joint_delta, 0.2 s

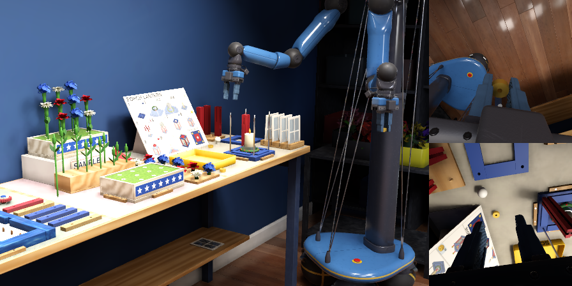R joints -10 37 68 6 -95 -31, 669 -88 1069, 14 13 -98, -66 75 0, 42. L joints 66 -2 114 0 -109 30, 219 532 1008, 2 6 -100, 99 10 3, 24. Torso joints 845. Base. Camera 1446 2546 1425, -25 -95 -21, -97 26 0

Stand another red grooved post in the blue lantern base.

R559502487511504437500 L499499501499500501477 B500500500
